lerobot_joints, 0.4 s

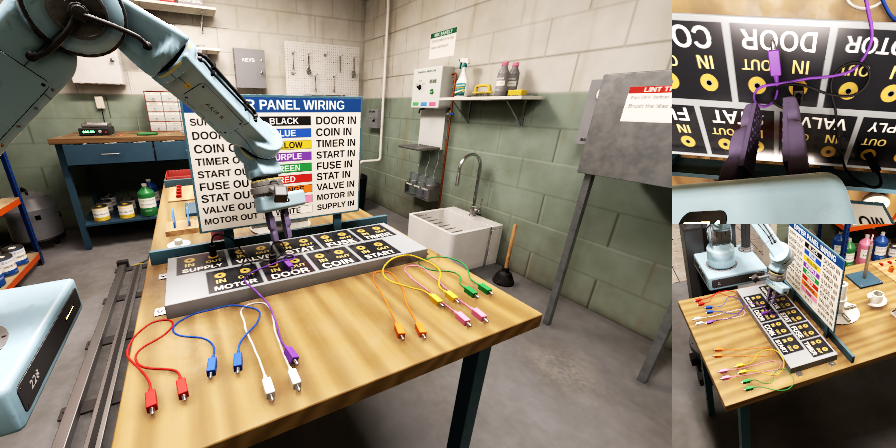R joints 9 40 29 98 -62 65 -79, 593 43 98, 7 -29 -96, -97 -25 0, 21. Torso joints 447. Base. Camera 445 -574 358, 40 85 -35, 91 -42 1
{"j1.pos": 8.5, "j2.pos": 39.5, "j3.pos": 28.6, "j4.pos": 98.2, "j5.pos": -61.6, "j6.pos": 64.8, "j7.pos": -79.0, "grip.pos": 29, "t1.pos": 446.8, "forward.pos": 0.0, "left.pos": 0.0, "turn_left.pos": 0.0}

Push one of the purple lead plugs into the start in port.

{"j1.pos": 10.2, "j2.pos": 42.7, "j3.pos": 29.3, "j4.pos": 97.8, "j5.pos": -60.9, "j6.pos": 63.4, "j7.pos": -73.3, "grip.pos": 29, "t1.pos": 446.6, "forward.pos": 0.0, "left.pos": 0.2, "turn_left.pos": 0.0}
